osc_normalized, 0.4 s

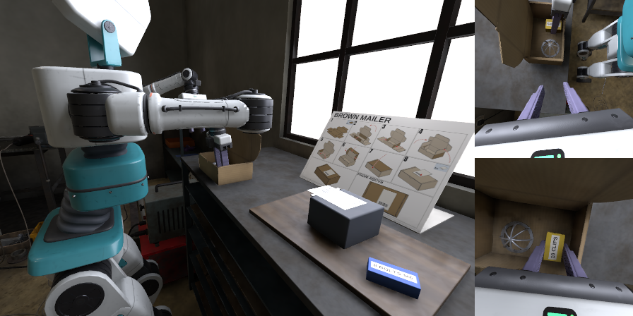R 421 -5 22, 14 0 -99, -3 -100 0, 43. L 414 266 161, 0 -31 -95, -98 -18 6, 50. Base. Camera 68 -731 324, 48 83 -28, 87 -49 1

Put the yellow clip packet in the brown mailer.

[0.000, 0.000, -0.003, 0.000, 0.000, 0.000, 0.09, 0.000, 0.000, 0.000, 0.000, 0.000, 0.000, 0.22, 0.000, 0.000, 0.000]
